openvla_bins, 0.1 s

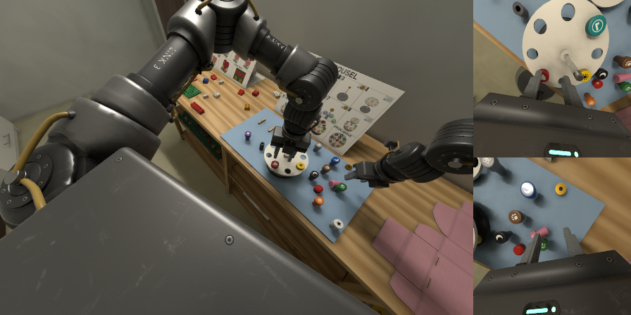R 426 74 564, 5 30 95, 99 13 -9, 44. L 169 -4 576, 1 55 83, 95 25 -17, 40. Camera 597, 0 -56 -83

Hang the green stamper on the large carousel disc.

122 131 125 123 121 117 102 118 115 136 128 128 128 93
